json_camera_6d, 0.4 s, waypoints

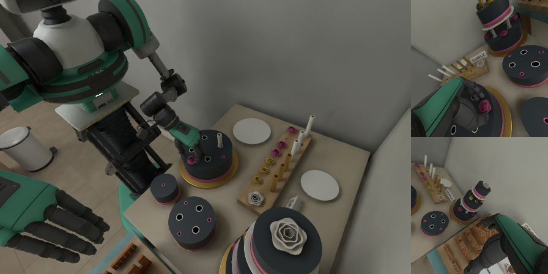R -218 137 325, 11 70 71, 96 9 -25, 96, tips 15 -12 123, 21 106 124, 4 106 125, -13 107 122, -28 104 102. L -50 69 711, 9 70 70, -92 -21 33, 33, tips 14 -21 124, 24 -68 126, 6 -69 125, -10 -43 56, -22 -41 51. Base. Camera 678, -11 -69 -71
{"right": {"position": [-0.218, 0.137, 0.325], "rotation": [0.240, -0.711, 0.661, 0.964, 0.095, -0.248], "gripper": 0.096, "thumb": [0.015, -0.012, 0.123], "index": [0.021, 0.106, 0.124], "middle": [0.004, 0.106, 0.125], "ring": [-0.013, 0.107, 0.122], "little": [-0.028, 0.104, 0.102]}, "left": {"position": [-0.050, 0.069, 0.711], "rotation": [-0.381, 0.679, -0.627, -0.920, -0.210, 0.332], "gripper": 0.033, "thumb": [0.014, -0.021, 0.124], "index": [0.024, -0.068, 0.126], "middle": [0.006, -0.069, 0.125], "ring": [-0.010, -0.043, 0.056], "little": [-0.022, -0.041, 0.051]}, "base": [0.000, 0.000, 0.000]}

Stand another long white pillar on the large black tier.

{"right": {"position": [-0.218, 0.137, 0.326], "rotation": [0.240, -0.711, 0.661, 0.964, 0.095, -0.248], "gripper": 0.096, "thumb": [0.015, -0.012, 0.123], "index": [0.021, 0.106, 0.124], "middle": [0.004, 0.106, 0.125], "ring": [-0.013, 0.107, 0.122], "little": [-0.028, 0.104, 0.102]}, "left": {"position": [-0.018, 0.040, 0.688], "rotation": [-0.381, 0.680, -0.627, -0.920, -0.210, 0.331], "gripper": 0.040, "thumb": [0.015, -0.020, 0.124], "index": [0.024, -0.074, 0.126], "middle": [0.006, -0.073, 0.125], "ring": [-0.010, -0.041, 0.065], "little": [-0.021, -0.039, 0.056]}, "base": [0.000, 0.000, 0.000]}
